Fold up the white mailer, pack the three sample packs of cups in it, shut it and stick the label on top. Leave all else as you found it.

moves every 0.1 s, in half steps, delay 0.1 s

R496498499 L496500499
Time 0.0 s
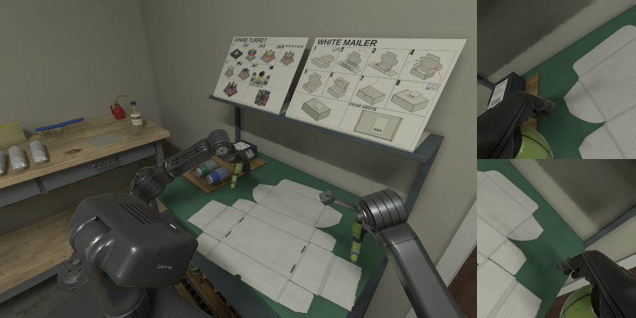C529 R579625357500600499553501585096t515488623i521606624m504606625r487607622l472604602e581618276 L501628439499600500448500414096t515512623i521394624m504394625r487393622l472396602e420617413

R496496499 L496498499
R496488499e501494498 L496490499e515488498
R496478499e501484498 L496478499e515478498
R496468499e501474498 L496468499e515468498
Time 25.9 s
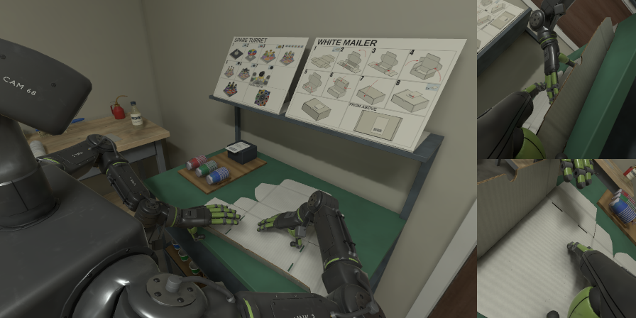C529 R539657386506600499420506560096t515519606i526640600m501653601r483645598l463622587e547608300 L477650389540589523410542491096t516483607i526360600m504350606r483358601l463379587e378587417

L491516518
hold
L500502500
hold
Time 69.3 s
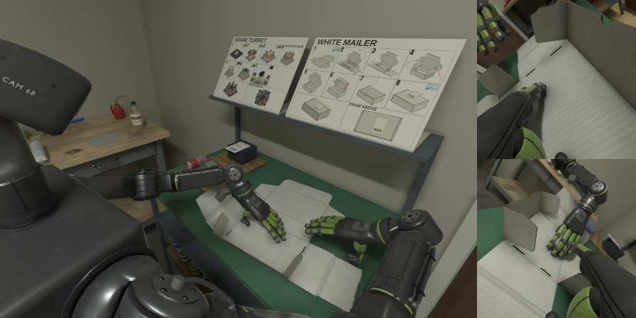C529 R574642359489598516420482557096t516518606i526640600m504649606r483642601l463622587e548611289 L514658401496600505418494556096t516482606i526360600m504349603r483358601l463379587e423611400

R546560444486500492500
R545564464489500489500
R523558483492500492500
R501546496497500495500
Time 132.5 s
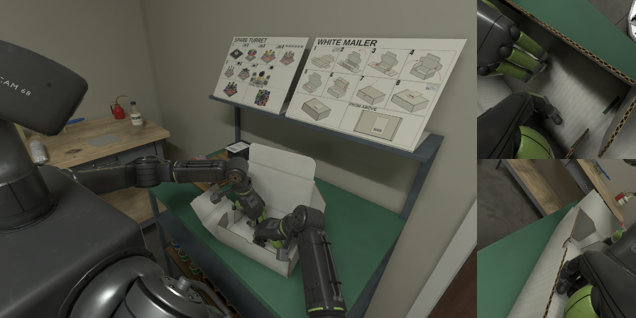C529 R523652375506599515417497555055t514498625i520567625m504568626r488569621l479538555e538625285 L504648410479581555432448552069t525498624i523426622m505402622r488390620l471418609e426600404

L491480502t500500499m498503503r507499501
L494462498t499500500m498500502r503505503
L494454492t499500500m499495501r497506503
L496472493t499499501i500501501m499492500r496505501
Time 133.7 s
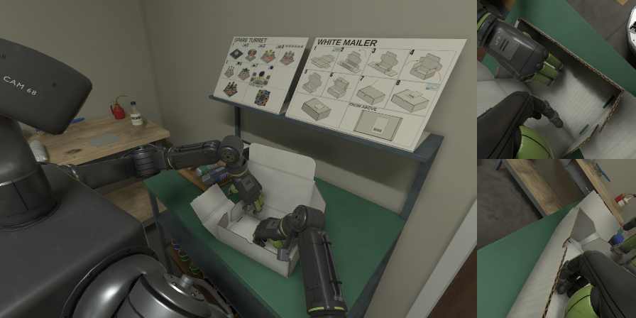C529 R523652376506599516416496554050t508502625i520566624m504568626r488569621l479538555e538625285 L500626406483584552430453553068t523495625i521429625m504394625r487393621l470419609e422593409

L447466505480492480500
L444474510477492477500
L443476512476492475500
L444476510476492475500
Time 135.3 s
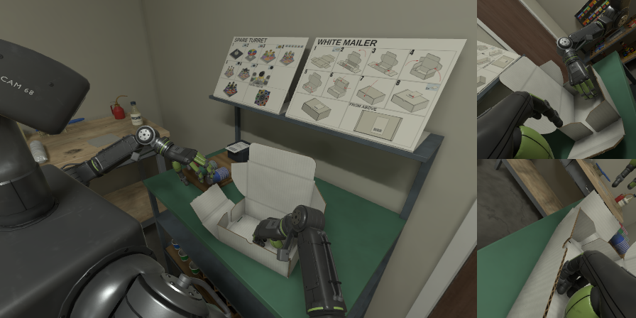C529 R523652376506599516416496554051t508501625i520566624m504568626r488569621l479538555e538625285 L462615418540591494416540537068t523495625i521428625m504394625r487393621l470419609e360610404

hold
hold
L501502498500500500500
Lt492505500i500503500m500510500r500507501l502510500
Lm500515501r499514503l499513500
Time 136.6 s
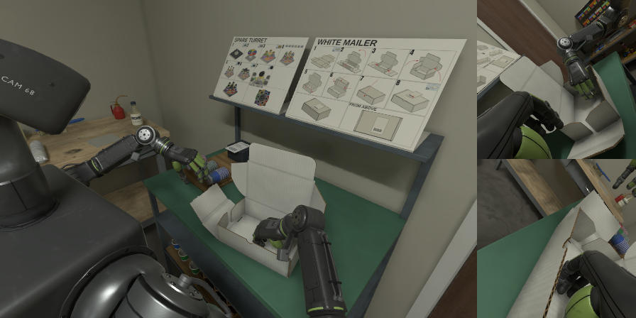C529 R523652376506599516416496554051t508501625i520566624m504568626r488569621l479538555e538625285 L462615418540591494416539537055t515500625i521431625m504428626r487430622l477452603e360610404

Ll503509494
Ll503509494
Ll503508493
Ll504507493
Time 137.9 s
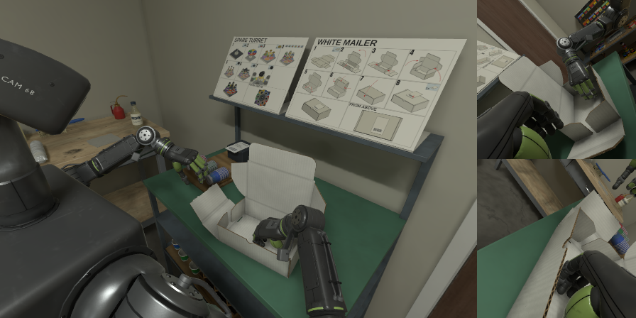C529 R523652376506599516416496554050t508502625i520566624m504568626r488569621l479538555e538625285 L462617419542590493418541539053t515500625i521431625m504432625r487430622l485473578e359611404

L446544548496522476500l500500496
L445548550496524474500l500500496
L454552542496522476500l499500496
L467560531497518481500
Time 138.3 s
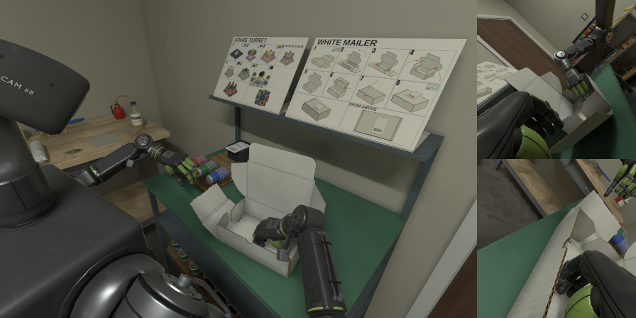C529 R523652376506599516416496554051t508501625i520566624m504568626r488569621l479538555e538625285 L451626429556581482434557549053t515500625i521431625m504432625r487430622l485473573e358617399

R503530495 L488574513499512487500l499499497
L509586496l500499497
L523570483l500499497
L528540480l500499497
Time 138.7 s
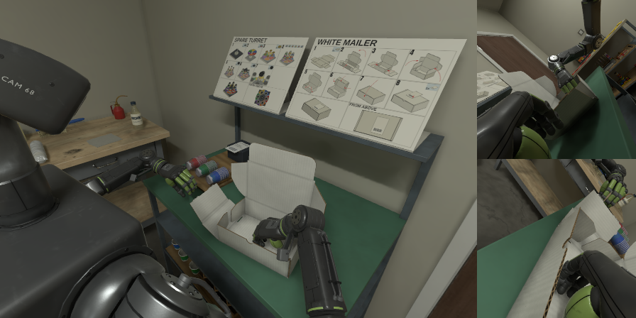C529 R523652376506599516416496554051t508501625i520566624m504568626r488569621l479538555e538625285 L451642429560577478441561552053t515500625i521431625m504432625r487430622l484471569e363624396

L528522479l499499497
L530516479l499499497
L521510485l499499497
L510504494l499499497
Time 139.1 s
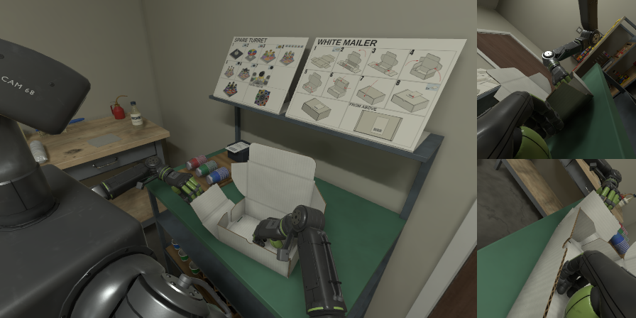C529 R523652376506599516416496554051t508501625i520566624m504568626r488569621l479538555e538625285 L457645425560577479440561553053t515500625i521431625m504432625r487430622l483470565e365626395

Ll499498497
L501502498l499498497
hold
L516488488l500499498e518496511
L538470475499500498500l500499498e526496513
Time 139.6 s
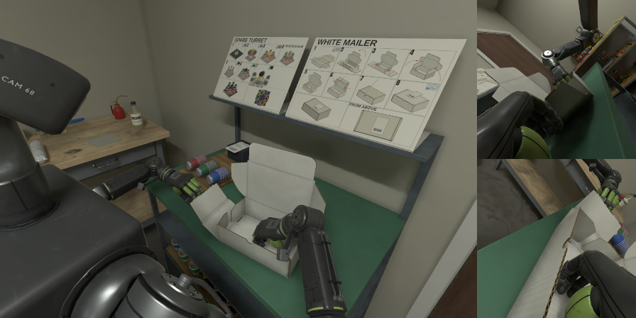C529 R523652376506599516416496554051t508501625i520566624m504568626r488569621l479538555e538625285 L457645425560577479440561552053t515500625i521431625m504432625r487430622l482468561e366626395

L550458466499500496500
L553456462497500495500l499499499
L553458462497500495500l499499499
L555458463m501501501l499499499
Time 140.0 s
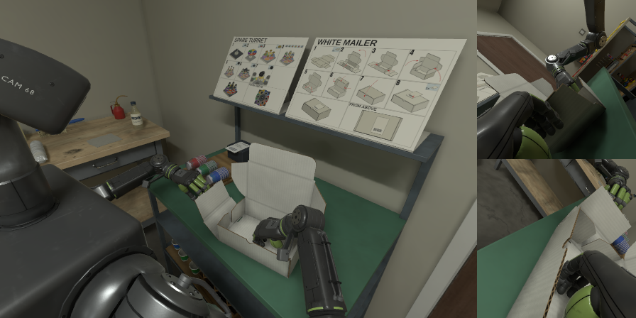C529 R523652376506599516416496554051t508501625i520566624m504568626r488569621l479538555e538625285 L468636418562575477442563552053t515500624i521431625m504432625r487430622l481467559e370627396

L558462462500500500500l500499498
L561470458503500505500m501500501l500499498
L563480457505498512500m500499501l499499499
L566488455506496516500m499497500l499499499
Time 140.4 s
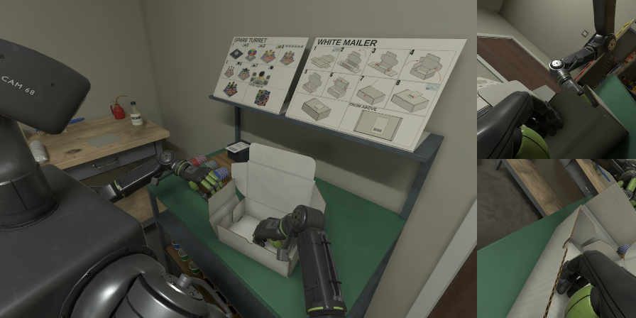C529 R523652376506599516416496554051t508501625i520566624m504568626r488569621l479538555e538625285 L481628410560577478441561553052t515500624i521431625m505434626r487430622l481465557e378626399

L563500457509496519500m498497499l499499499
L556510461510496523500m499499499l500498499
L546522467512494526500i499498501m500501500e554474523
L536534474513494528500i499496501l499498499
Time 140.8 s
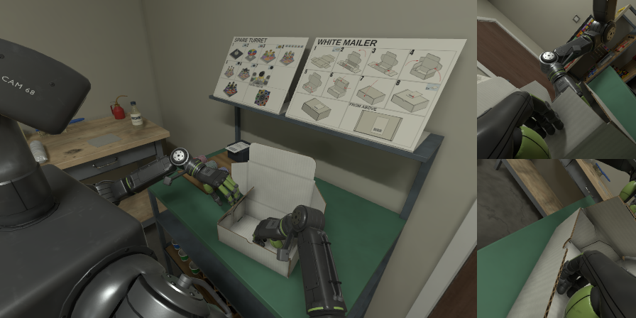C529 R523652376506599516416496554051t508501625i520566624m504568626r488569621l479538555e538625285 L493629402547587486430547554052t515500624i521434625m503431625r487430622l480463555e388622403

L524546481515496531500i499494501l499499499
L513552489514496533500i501492501
L501550498514494533500i502493501
L490546506516494533500i501500500
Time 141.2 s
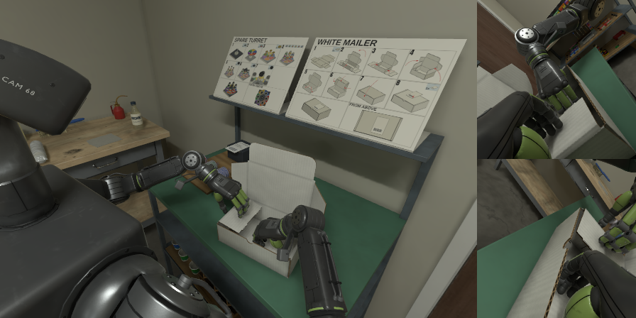C529 R523652376506599516416496554051t508501625i520566624m504568626r488569621l479538555e538626285 L497639399526596497420524555055t515500624i521427626m504433625r487430622l479462554e395617406

L485536509515496531500i500504500m501500500
L483526510513498528500i499505499
L485518509509498519500m501502499
Li500503499m500503499
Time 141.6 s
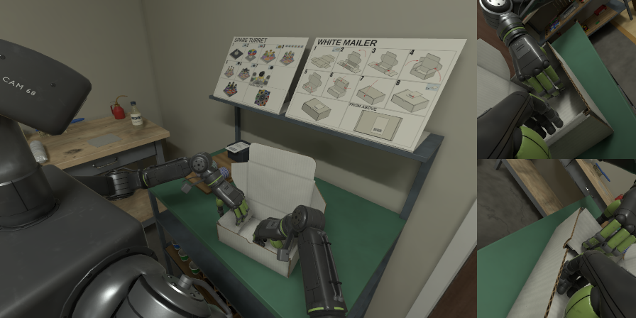C529 R523652376506599516416496554050t508502625i520566624m504568626r488569621l479538555e538626285 L493645401505600508416500554054t515500624i521430626m504431626r487430622l479462554e399614407

Li500504499m500504499
Lm499505499
Li500504500
hold
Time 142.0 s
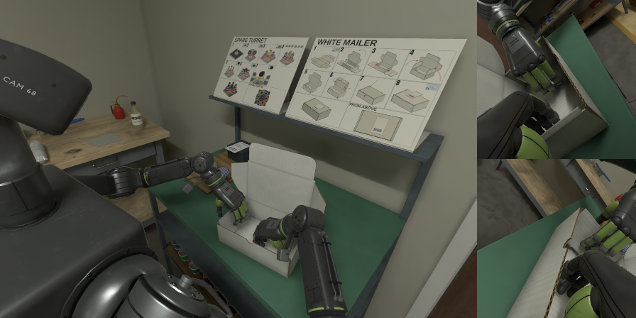C529 R523652376506599516416496554050t508502625i520566624m504568626r488569621l479538555e538626285 L493646402504600509416498554052t515500624i521432625m504433625r487430622l479462554e399614407

Li501502501m500503500
Lt500484500i500501500m500501500r499504501
Lt498481501i500500499m500499500r499508498
Lt498481500i500500499r500508498
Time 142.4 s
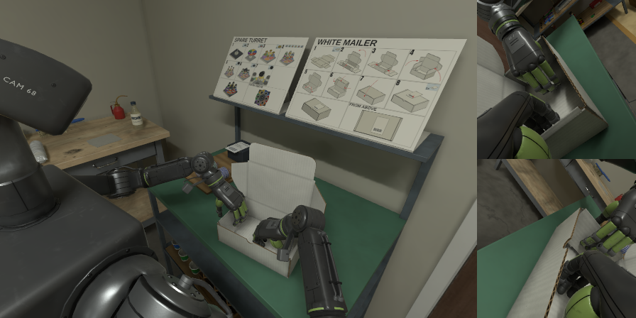C529 R523652376506599516416496554050t508502625i520566624m504568626r488569621l479538555e538626285 L493646401504600509416498554044t515492625i521433626m503434625r487432622l479462554e399614407

L498502501t500481498i500504500m500504501r500508497
Lt502481497i501504500m500505500r501508497
Lt503482496
Lt502484496
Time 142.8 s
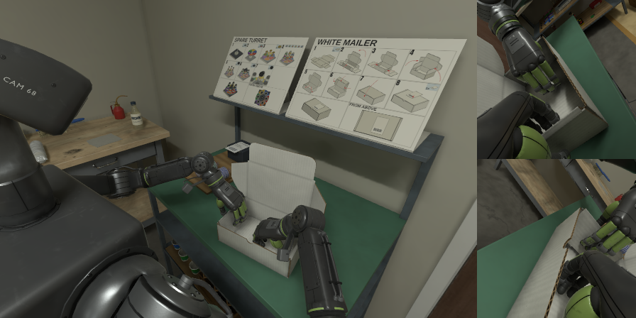C529 R523652376506599516416496554050t508502625i520566624m504568626r488569621l479538555e538625285 L493646401504600508416499554018t515468623i522434626m503435626r486438621l479462554e399614407

Lt503483495r500505498
Lt502483494
Lt502483494
Li500503500m500504499
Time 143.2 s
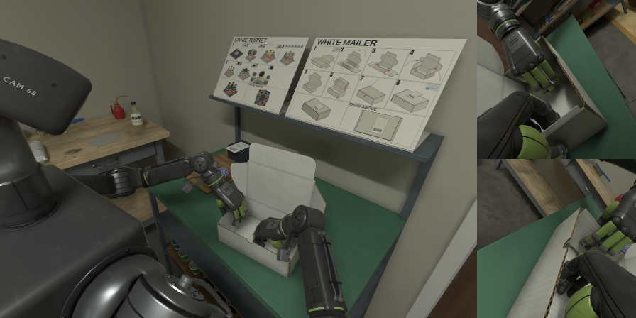C529 R523652376506599516416496554050t508502625i520566624m504568626r488569621l479538555e538626285 L492646402503600509416498554015t515464623i522434626m503434626r486437621l479462554e398614407

Lr501507498
Li499504499
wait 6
L501496498
L501492498
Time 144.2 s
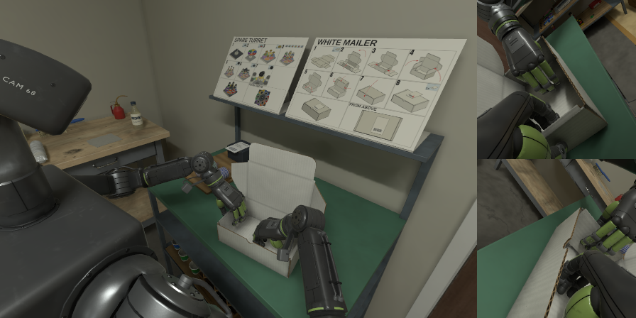C529 R523652376506599516416496554050t508501625i520566624m504568626r488569621l479538555e538626285 L492646402503600508416498554015t515464623i522434626m503434626r486437621l479462554e398614408

hold
L501494498500500500500
hold
hold
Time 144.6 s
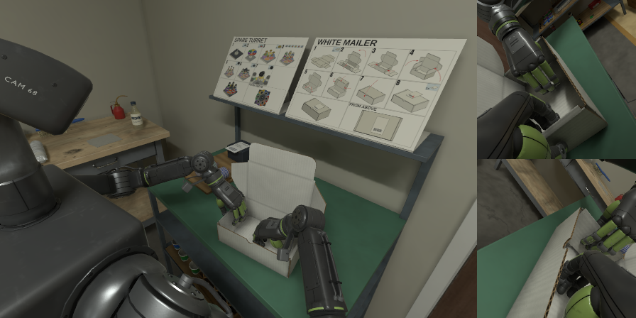C529 R523652376506599516416496554050t508501625i520566624m504568626r488569621l479538555e538625285 L492645402503600508416498555014t515464623i522435626m503435626r486437621l479462554e399613408

L501498498
L501508498
L501520498
L499532498
L499540498
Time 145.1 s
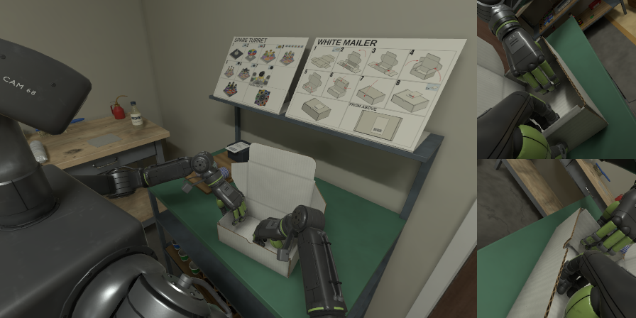C529 R523652376506599516416496554051t508501625i520566624m504568626r488569621l479538555e538625285 L492646402504600509416499555013t515464623i521436625m503436626r486438620l479462554e398614407

L501542498
L499538498
R503532497 L498540499t503484494
L496542499l501501502
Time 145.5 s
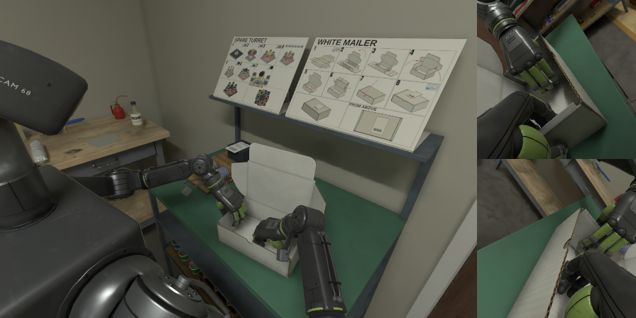C529 R523652376506599516416496554051t508501625i520566624m504568626r488569621l479538555e538626285 L493648402506599510416500555013t515465623i521437625m503437626r486440620l479462553e398615407

L496542499t502483494l501500503
L496542499l501500504
Lt501483494
Lt500483494l500500504
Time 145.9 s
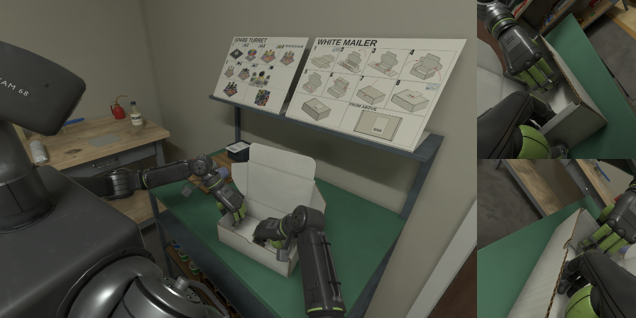C529 R523652376506599516416496554051t508501624i520565624m504568626r488569621l479538555e538626285 L493648402506599511416499555013t516465623i521437625m503437626r486440620l479462553e398615407

L497542497
Lt501483494l500501502
L494530498i500502500l500501503
L494516498m500502500
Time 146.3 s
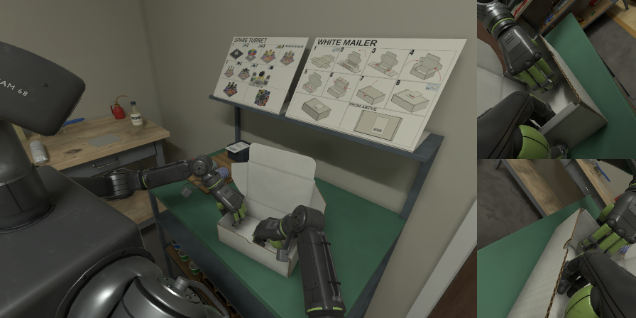C529 R523652376506599516416496554051t508501624i520565624m504568626r488569621l479538555e538626285 L493648402506599511416499555013t516465623i521437625m503438626r486440620l479462553e398615407

L494514498i500503500l500501504
Lt500484494l500500504
hold
R504530493
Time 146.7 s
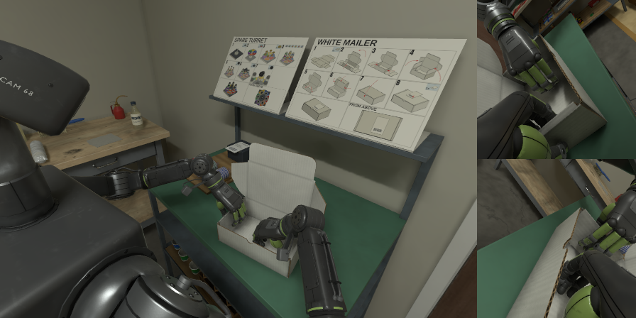C529 R523652376506599516416496554051t508501625i520565624m504568626r488569621l479538555e538626285 L492647402505599510416499555012t515464623i522437626m503437626r486440620l479463555e398615407

hold
R503530495 Lt500497501i499505500m501506499r501506499
Lt502487498i499510497m501510496r502509496
hold
Lt502485496i500508497m501507496
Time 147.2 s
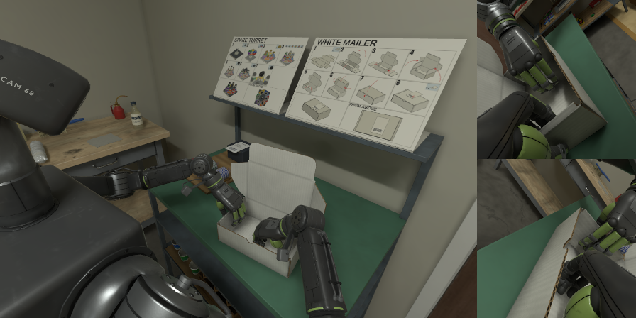C529 R523652376506599516416496554051t508501625i520566624m504568626r488569621l479538555e538626285 L493647402505599510416499555010t515465625i521440626m504440626r487442620l479463556e398615407

Li500506498m500505497
Li500505498r500506497
Lt502485495
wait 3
L496508499
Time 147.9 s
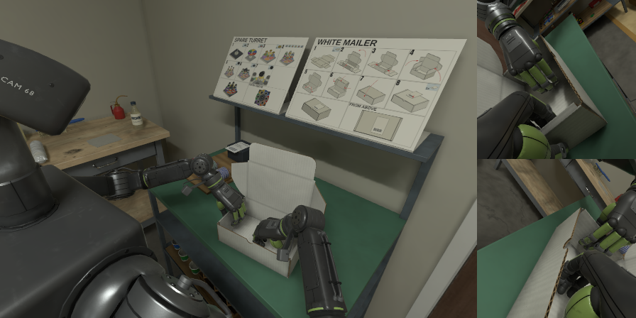C529 R523652376506599516416496554051t508501625i520566624m504568626r488569621l479538555e538626285 L493647402505599510416499555009t515465625i521440625m503441625r487442619l479463556e398615407

L496498499
L496498499
L496498499
hold
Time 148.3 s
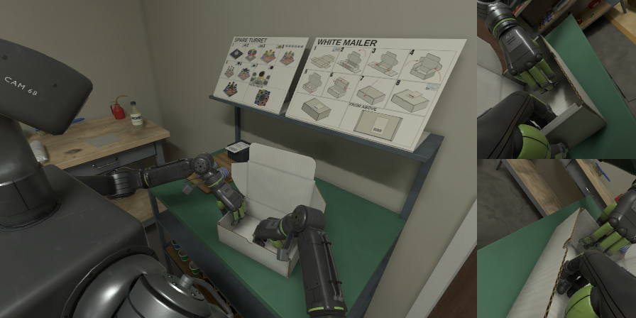C529 R523652376506599516416496554051t508501625i520566624m504568626r488569621l479538555e538626285 L492647402504600509416498555009t515465625i521440625m503440625r486442619l479463557e398614407

hold
L496506499l500500501
L496518499
L496530499
L496542499
L494546500
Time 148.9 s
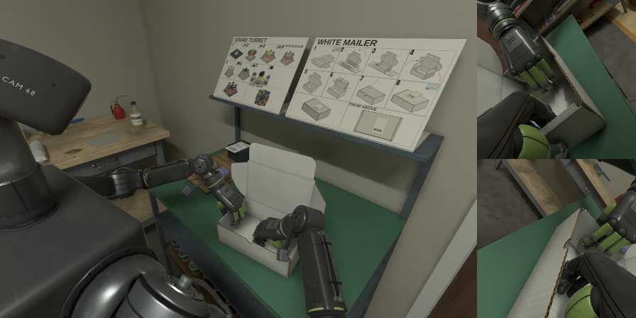C529 R523652376506599516416496554050t508502625i520566624m504568626r488569621l479538555e538626285 L493647402505599510416499555009t515466625i521442625m503442624r487443619l478463556e398615407

R503532497 L494548500r501505497
Lr501506497
L492546500t501484495r501506497
L492546500t500483495r501506497
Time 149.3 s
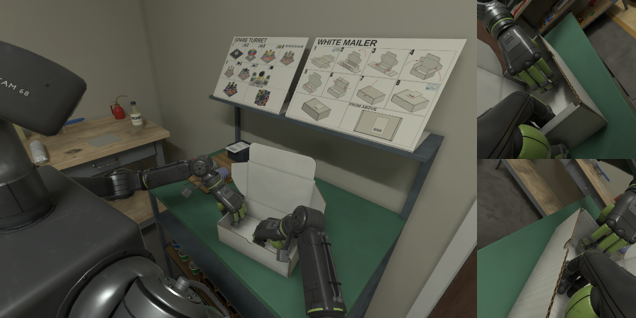C529 R523652376506598516416496554050t507501625i520566624m504568626r488569621l479538555e538626285 L493648402506599512417499555008t516467625i521444624m504444623r487445617l478462555e398615407

L492548500i500504499m500503499r501507496l501500502
hold
hold
hold
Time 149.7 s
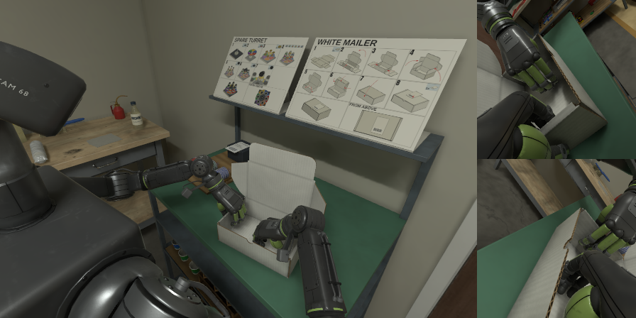C529 R523652376506599516416496554050t507502625i520566624m504568626r488569621l479538555e538626285 L493648402506599512417498555006t515467625i521446623m504446623r487448616l478462553e398615407

hold
hold
L490538499t501482495i500503499m500502499r501505497
L490530499t500489497i500505498m500504498r501506496
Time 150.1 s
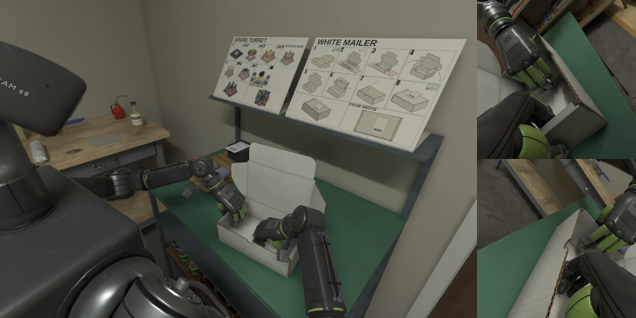C529 R523652376506599516416496554050t507502625i520566624m504568626r488569621l479538555e538626285 L493648402506599512417498555006t515467625i521447623m504446622r487448616l478462553e399615407

L490522499t499489497m501505497
L492514500i499505498m501506497
L492514500t499489497l501500502
R503530495 Lr501505497
